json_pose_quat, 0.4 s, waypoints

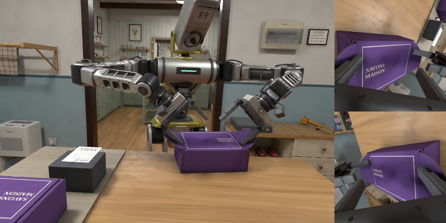R 441 -75 144, 7 72 -69, -6 -69 -72, 107. L 456 70 141, -7 -71 -70, -8 -70 71, 109. Base. Camera 1132 -299 355, -96 19 -21, 19 98 3
{"right": {"position": [0.441, -0.075, 0.144], "rotation": [0.392, -0.919, 0.044, -0.022], "gripper": 0.107}, "left": {"position": [0.456, 0.070, 0.141], "rotation": [0.387, 0.921, -0.048, -0.018], "gripper": 0.109}, "base": [0.000, 0.000, 0.000]}

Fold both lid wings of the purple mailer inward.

{"right": {"position": [0.449, -0.080, 0.138], "rotation": [0.385, -0.922, 0.044, -0.018], "gripper": 0.109}, "left": {"position": [0.463, 0.072, 0.138], "rotation": [0.382, 0.923, -0.045, -0.019], "gripper": 0.110}}
